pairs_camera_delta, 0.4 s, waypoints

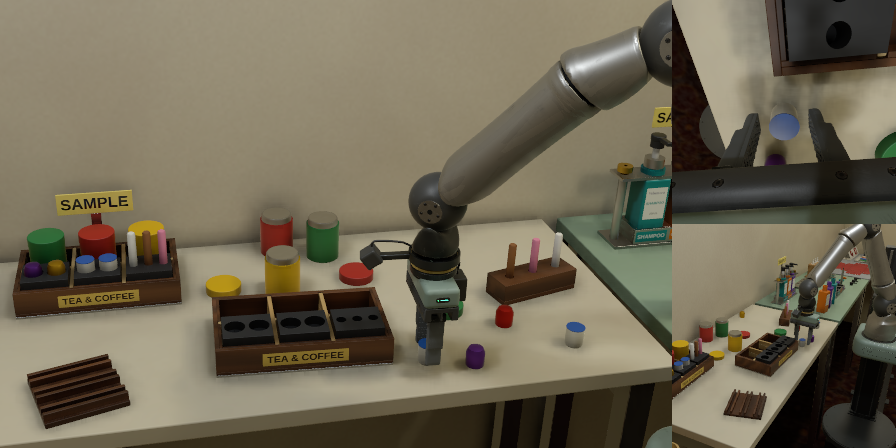R 130 171 1311, -2 90 44, -15 -44 89, 46. Camera 1573, 2 -90 -44

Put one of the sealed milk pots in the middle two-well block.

rotation rx=+0.1 ry=+0.0 rz=+0.1 grip=-22
